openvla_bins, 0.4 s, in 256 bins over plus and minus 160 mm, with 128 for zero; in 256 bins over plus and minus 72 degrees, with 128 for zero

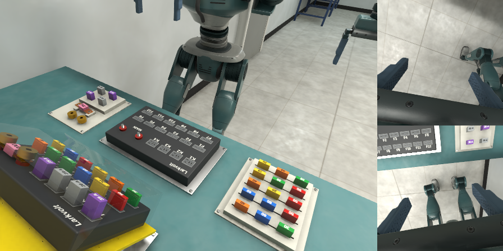R -85 -312 651, -7 79 61, -90 -31 31, 110. L 483 -173 669, -7 79 61, -90 -31 30, 110. Base. Camera 1265, 7 -79 -61

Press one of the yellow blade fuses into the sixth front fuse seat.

128 128 128 128 128 128 255 128 128 128 128 128 128 255 162 164 125
